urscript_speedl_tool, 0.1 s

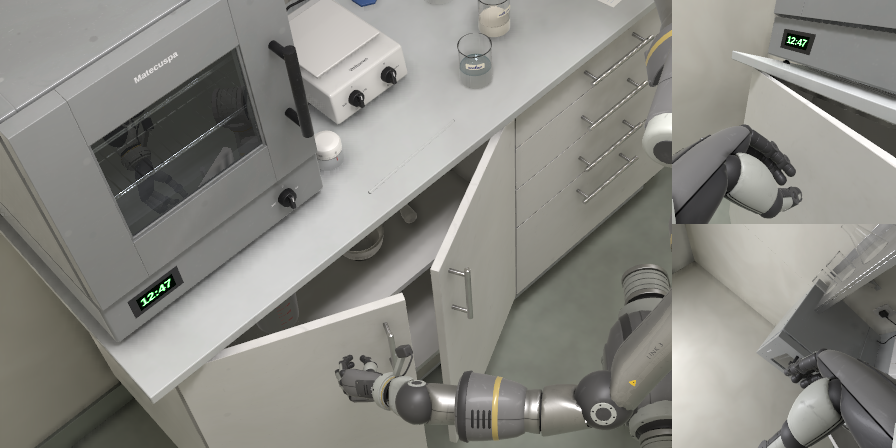R 213 1054 1426, -33 -2 -94, -94 9 33, 81, tips 13 -10 103, 18 89 104, 3 90 105, -11 90 102, -24 88 86. L -193 1723 1025, -8 56 82, 100 0 10, 11, tips 13 -28 104, 18 -51 106, 3 -51 105, -10 -52 102, -23 -53 92. Camera 2532, -11 78 61, 99 13 0

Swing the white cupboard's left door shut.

speedl(in_tool([0.000, 0.000, 0.000, 0.00, 0.00, 0.00]), a=5) # right
rq_move(0) # right
set_thumb([0.000, 0.000, 0.000]) # right
set_index([0.000, 0.000, 0.000]) # right
set_middle([0.000, 0.000, 0.000]) # right
set_ring([0.000, 0.000, 0.000]) # right
set_little([0.000, 0.000, 0.000]) # right
speedl(in_tool([0.043, -0.012, 0.106, 0.00, -0.02, -0.06]), a=5) # left
rq_move(221) # left
set_thumb([0.000, 0.000, 0.000]) # left
set_index([0.000, 0.000, 0.000]) # left
set_middle([0.000, 0.000, 0.000]) # left
set_ring([0.000, 0.000, 0.000]) # left
set_little([0.000, 0.000, 0.000]) # left
